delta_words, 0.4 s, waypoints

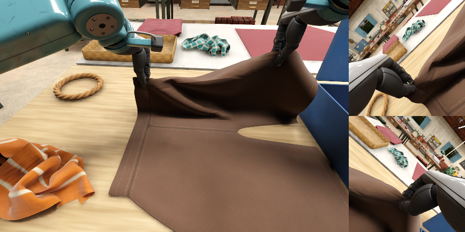R 245 169 390, 1 99 13, 10 -13 99, 0, tips 17 35 124, 22 50 126, 5 47 124. L -80 227 395, 1 100 10, -12 10 -99, 0, tips 17 -37 125, 21 -51 126, 5 -49 126. Base. Head 0 42. Camera 353, 0 67 74, 100 0 0

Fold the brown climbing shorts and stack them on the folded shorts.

R left 1 up 3 near 3 tipaway 0t504541477i496471483m500490493 L up 3 near 3 tipaway 0t504458476i496527483m500516490 B420511500 E500501
